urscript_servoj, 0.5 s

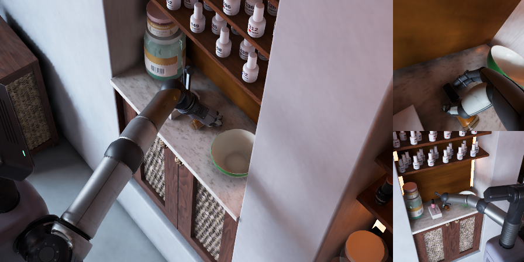R joints 104 -20 20 36 -55 -57 124, 684 46 20, 32 28 -90, 41 -90 -14, 39, tips 13 14 105, 20 65 105, 5 65 105, -8 34 55. Torso joints 783. Camera -75 -774 1587, 37 42 -83, 78 -63 3
servoj([1.8167, -0.3462, 0.3571, 0.6214, -0.9591, -0.9951, 2.1596])
rq_move(133)
set_thumb([0.013, 0.014, 0.105])
set_index([0.020, 0.065, 0.105])
set_middle([0.005, 0.065, 0.105])
set_ring([-0.008, 0.034, 0.055])
set_torso([0.783])

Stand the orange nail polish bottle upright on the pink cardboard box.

rq_move(184)
set_thumb([0.013, 0.022, 0.105])
set_index([0.020, 0.057, 0.105])
set_middle([0.005, 0.056, 0.105])
